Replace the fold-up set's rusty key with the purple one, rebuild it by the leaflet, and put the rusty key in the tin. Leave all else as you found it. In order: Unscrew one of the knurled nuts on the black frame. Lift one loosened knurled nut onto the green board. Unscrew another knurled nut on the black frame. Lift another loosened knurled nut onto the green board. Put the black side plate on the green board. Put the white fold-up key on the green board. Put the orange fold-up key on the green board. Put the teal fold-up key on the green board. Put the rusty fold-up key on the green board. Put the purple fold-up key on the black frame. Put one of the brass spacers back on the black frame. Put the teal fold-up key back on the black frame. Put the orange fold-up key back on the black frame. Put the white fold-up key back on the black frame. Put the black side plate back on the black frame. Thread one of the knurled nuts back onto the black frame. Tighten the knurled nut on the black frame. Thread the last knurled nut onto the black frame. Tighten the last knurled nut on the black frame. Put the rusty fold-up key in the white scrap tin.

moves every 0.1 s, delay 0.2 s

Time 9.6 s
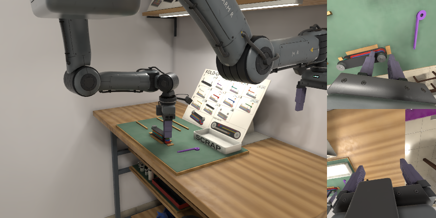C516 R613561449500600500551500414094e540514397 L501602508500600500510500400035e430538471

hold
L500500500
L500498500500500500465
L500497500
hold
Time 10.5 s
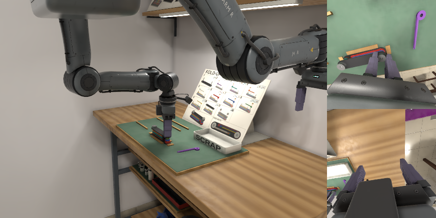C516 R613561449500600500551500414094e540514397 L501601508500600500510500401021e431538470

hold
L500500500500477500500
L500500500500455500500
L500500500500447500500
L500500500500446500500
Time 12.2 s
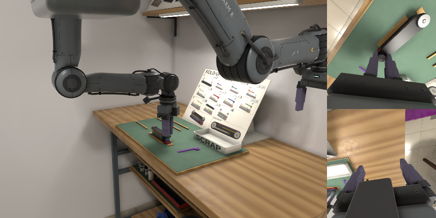C516 R613561449500600500551500414094e540514397 L502601508500600500514500599021e422538465

L499500500500447500500
L500500500500447500500
L500500500500447500500
L500500499500447500500
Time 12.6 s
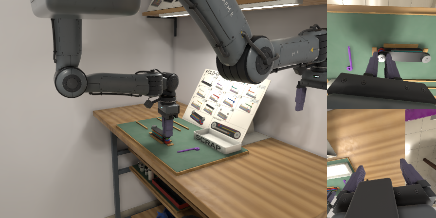C516 R613561449500600500551500414094e540514397 L501601508500600500445500584021e423538466

L500500499500448500500e511501507
L500500499500448500500
L500500499500447500500
L500500499499447500500
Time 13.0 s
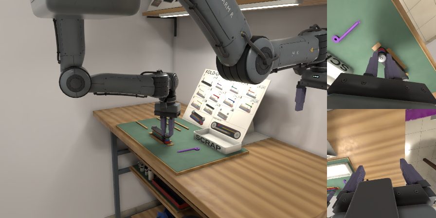C516 R614561449500600500551500414094e540514397 L501601508500600501402500517021e427539468

L500500499499447500500
L500500499500447500500e506499501
L500500499500447500500e501500498
L501500499500447500500e500500498
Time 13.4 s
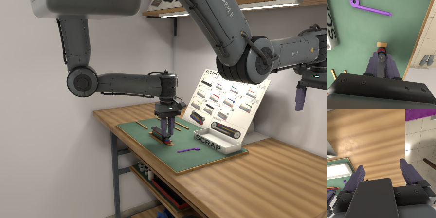C516 R614561449500600500551500414094e540514397 L501601508500600500420500440021e431538470

L501500499500447500500e499501500
L501500499500447500500e500501499
L501500500500447500500e500500499
L501500500501447500500e500500499
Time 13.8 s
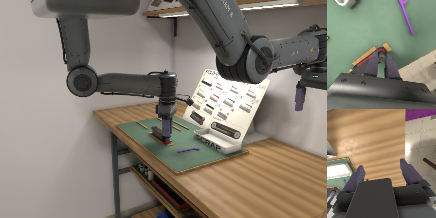C516 R613561449500600500551500414094e540514397 L501601508500600500499500400021e431538470

L501500500501447500500e500500499
L501500500501450500514e501501499
L501500500500469500500
hold
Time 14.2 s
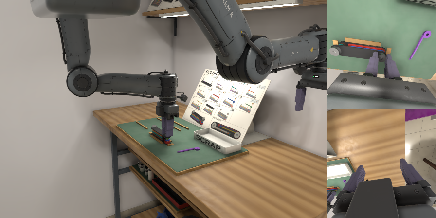C516 R613561449500600500551500414094e540514397 L501601508500600500568500426021e431538470

L500500500501499500500
L500500500
L500500500500500500500
hold
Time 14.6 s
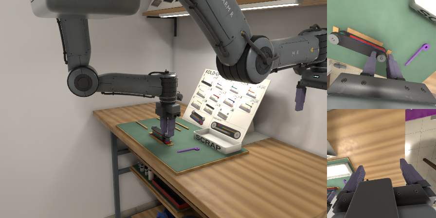C516 R613561449500600500551500414094e540514397 L501601508500600500570500429035e432538470

hold
L500500500500523500500
L500500500500547500500
L499500500500554500500
L500500500500554499500
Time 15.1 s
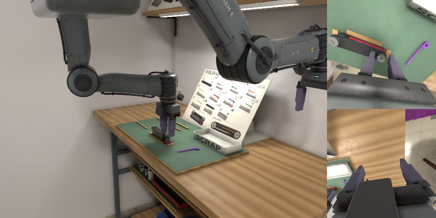C516 R613561449500600500551500414094e540514397 L501601508499600500541500409035e429538469

L500500500500554499500
L500500500500554500500
L500500500500554500500
L501499500499554500500
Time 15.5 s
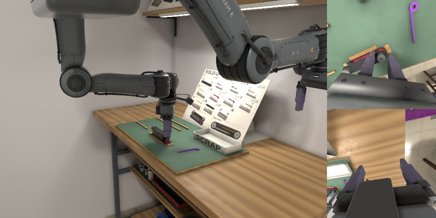C516 R613561449500600500551500414094e540514397 L501601508500600500460500408035e425538467

L500500500499554500500
L500500500500553499500
L500500500500553499500
L500500500500554500500
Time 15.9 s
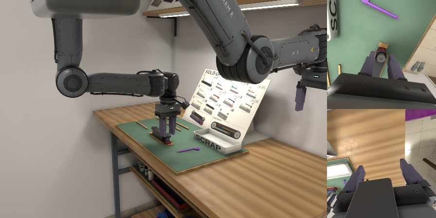C516 R613561449500600500551500414094e540514397 L501601508500600500409500459035e422538465

L500500500500554500500
L500500500500554500500
L500500500500554500500
L500500500500554500500
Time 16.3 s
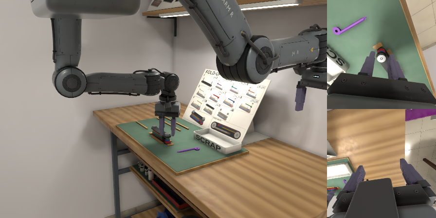C516 R613561449500600500551500414094e540514397 L501601508500600500408500539035e422538465

L500500500500554500500
L500500500499554500500
L500500500499554501500
L500500500500554500500
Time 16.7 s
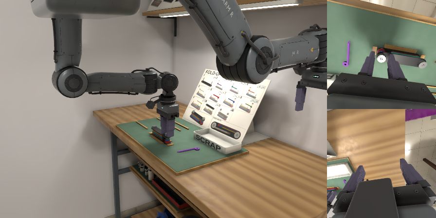C516 R613561449500600500551500414094e540514397 L501601508501600500468500595035e424538464

L500499500500554500500e510501506
L500500500500554500500
L501500500500554500500
L500500500500554500500
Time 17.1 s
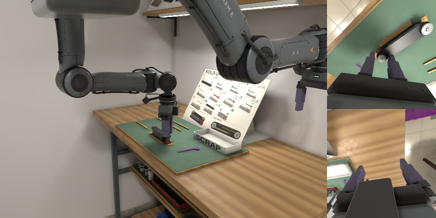C516 R613561449500600500551500414094e540514397 L501601508500600500549500587035e428538467

L500500500500554500500
L500500501500554500500e507501502
L500500500500553501500e503501497
L500500499500554501500e502500498
